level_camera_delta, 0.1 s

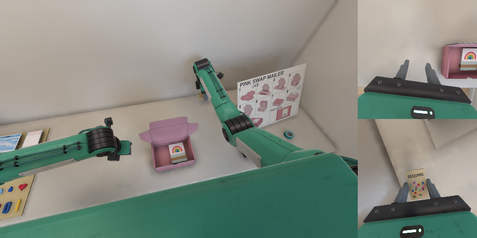R 161 677 647, 21 98 1, 7 -1 -100, 48. L -240 615 254, -4 97 24, 100 4 4, 45. Base. Head -12 55. Camera 1546, 0 82 57, 100 0 0

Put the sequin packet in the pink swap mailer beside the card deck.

R502459482500490500492 L500500500 B500500500
